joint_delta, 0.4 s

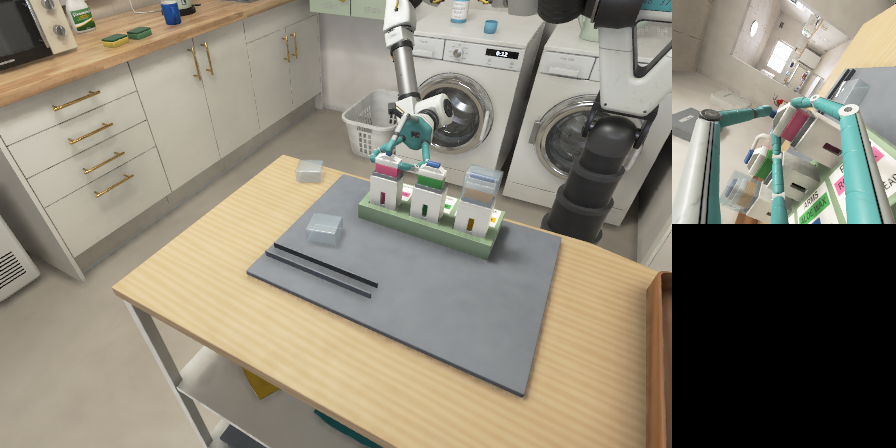R joints 49 92 -104 120 -79 -61 -29, 502 -373 157, 100 8 4, 4 2 -100, 43, tips 0 -26 198, 29 1 198, -28 1 198. Torso joints 357. Base. Camera 1164 -42 601, -63 -44 -64, -56 83 -3

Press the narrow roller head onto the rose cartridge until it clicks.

R503517508518509520494504t500497500i502501500m497501500 B500500500
